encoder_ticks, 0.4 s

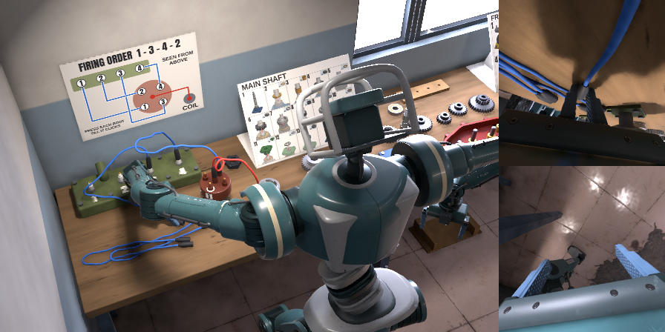R joints 48 101 -114 124 -135 35 -90, 137 -431 695, 0 0 -100, -70 -71 0, 110. L joints 74 44 -106 46 126 -91 39, 455 358 766, -44 -41 -80, 69 -73 0, 16. Torso joints 361. Base. Camera -785 543 2211, 67 -24 -70, -37 -93 -3
2598,3194,745,3463,515,2451,1025,110,2894,2544,837,2568,3484,1014,2487,16,361,0,0,2048

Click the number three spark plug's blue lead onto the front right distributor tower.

2598,3195,745,3464,515,2451,1026,110,2950,2661,838,2783,3425,1079,2516,0,361,0,0,2048
